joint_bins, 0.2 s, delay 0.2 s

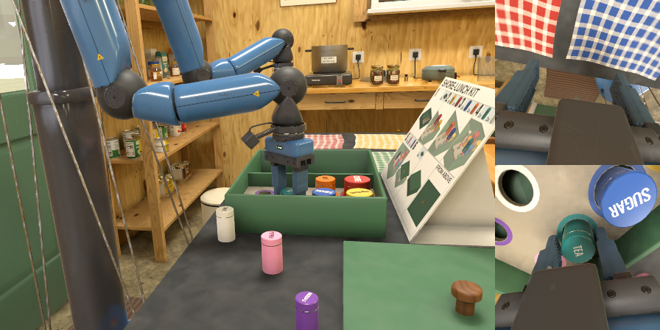R joints -10 5 91 0 -97 -40, 465 -147 61, 0 0 -100, 77 -64 0, 47. L joints 39 9 104 0 -113 -39, 387 468 156, 0 0 -100, 0 -100 0, 94. Torso joints 778. Base. Camera 550 -953 357, -20 94 -27, 98 19 -5

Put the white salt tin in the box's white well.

128 128 135 128 121 128 133 128 128 128 128 128 128 255 128 128 128 128
